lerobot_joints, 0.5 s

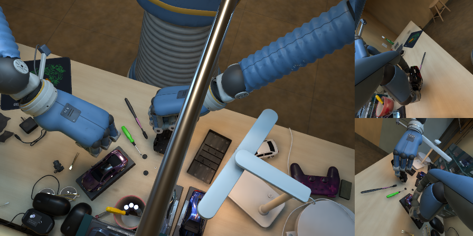R joints 84 26 79 71 -60 -50 -57, 725 -50 129, 0 0 -100, 4 100 0, 0, tips 30 64 175, 34 86 178, 11 70 109, -18 66 97. L joints 109 32 32 109 -80 1 -33, 602 135 78, 27 -1 -96, -6 100 -3, 32, tips 27 -37 198, 27 -117 199, 11 -72 101, -19 -69 90. Torso joints 325. Camera 1005 231 993, -44 -8 -90, -31 95 6
{"right_j1.pos": 83.9, "right_j2.pos": 26.3, "right_j3.pos": 79.2, "right_j4.pos": 71.5, "right_j5.pos": -59.7, "right_j6.pos": -50.4, "right_j7.pos": -57.1, "right_grip.pos": 0, "right_thumb_x.pos": 29.7, "right_thumb_y.pos": 63.6, "right_thumb_z.pos": 175.5, "right_index_x.pos": 34.2, "right_index_y.pos": 86.0, "right_index_z.pos": 178.4, "right_middle_x.pos": 10.8, "right_middle_y.pos": 70.4, "right_middle_z.pos": 109.4, "right_ring_x.pos": -18.4, "right_ring_y.pos": 66.0, "right_ring_z.pos": 97.1, "left_j1.pos": 109.1, "left_j2.pos": 32.4, "left_j3.pos": 31.8, "left_j4.pos": 109.0, "left_j5.pos": -79.7, "left_j6.pos": 1.0, "left_j7.pos": -32.6, "left_grip.pos": 21, "left_thumb_x.pos": 26.7, "left_thumb_y.pos": -36.6, "left_thumb_z.pos": 198.0, "left_index_x.pos": 26.5, "left_index_y.pos": -116.9, "left_index_z.pos": 199.4, "left_middle_x.pos": 10.8, "left_middle_y.pos": -72.4, "left_middle_z.pos": 101.2, "left_ring_x.pos": -18.6, "left_ring_y.pos": -68.6, "left_ring_z.pos": 90.0, "t1.pos": 324.9}

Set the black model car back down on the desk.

{"right_j1.pos": 83.9, "right_j2.pos": 26.5, "right_j3.pos": 79.0, "right_j4.pos": 71.9, "right_j5.pos": -59.9, "right_j6.pos": -49.9, "right_j7.pos": -56.7, "right_grip.pos": 0, "right_thumb_x.pos": 30.1, "right_thumb_y.pos": 64.8, "right_thumb_z.pos": 174.9, "right_index_x.pos": 34.4, "right_index_y.pos": 84.8, "right_index_z.pos": 177.8, "right_middle_x.pos": 10.7, "right_middle_y.pos": 70.5, "right_middle_z.pos": 109.3, "right_ring_x.pos": -18.4, "right_ring_y.pos": 66.7, "right_ring_z.pos": 96.6, "left_j1.pos": 115.1, "left_j2.pos": 12.9, "left_j3.pos": 10.0, "left_j4.pos": 115.4, "left_j5.pos": -54.6, "left_j6.pos": 34.4, "left_j7.pos": -51.4, "left_grip.pos": 11, "left_thumb_x.pos": 28.6, "left_thumb_y.pos": -63.7, "left_thumb_z.pos": 191.9, "left_index_x.pos": 30.9, "left_index_y.pos": -89.0, "left_index_z.pos": 193.4, "left_middle_x.pos": 10.8, "left_middle_y.pos": -72.5, "left_middle_z.pos": 101.2, "left_ring_x.pos": -18.5, "left_ring_y.pos": -68.3, "left_ring_z.pos": 90.1, "t1.pos": 326.2}
